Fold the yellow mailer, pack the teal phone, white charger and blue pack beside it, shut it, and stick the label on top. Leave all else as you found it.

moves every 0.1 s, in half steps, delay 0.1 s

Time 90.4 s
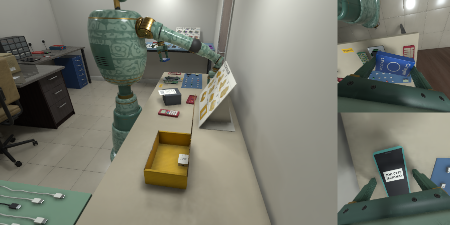C531 R593642592500600500401500490099e542554552 L490606666523596486551501586089e406550683

hold
R498500499500500500462
hold
hold
hold
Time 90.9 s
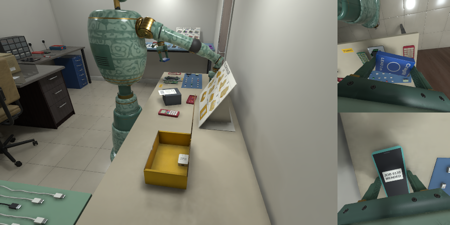C531 R593642592500600500401500490068e542554552 L490606667523596486551501586089e406550683

hold
R500494500
R500486500500500500490
R498454499e509468480
R498428499
R497444497
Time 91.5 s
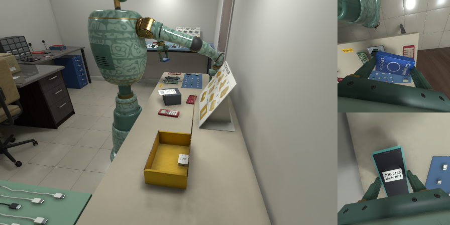C531 R593636592501600500401501490068e542551550 L490606667522596486551501586089e406550683

hold
hold
hold
hold
hold
